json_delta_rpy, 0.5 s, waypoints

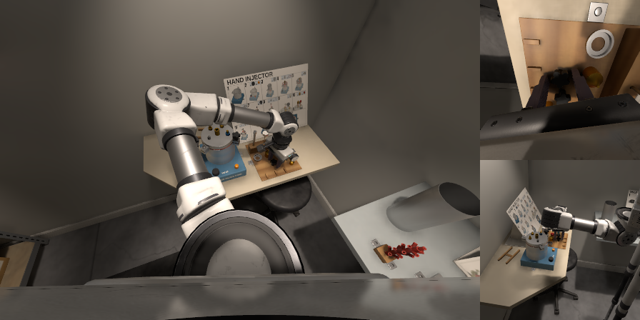R 648 -163 25, 0 0 -100, 83 56 0, 42. Base. Head -1 55. Camera 242 -1 621, 57 -1 -82, -2 -100 0

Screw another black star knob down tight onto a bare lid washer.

{"arm": {"position": {"x": 0.1, "y": 0.0, "z": 0.7}, "grip": 0.00}, "base": {"forward": 0.0, "left": -0.1, "turn_left": 0.0}, "head": {"pan": -0.1, "tilt": 0.0}}
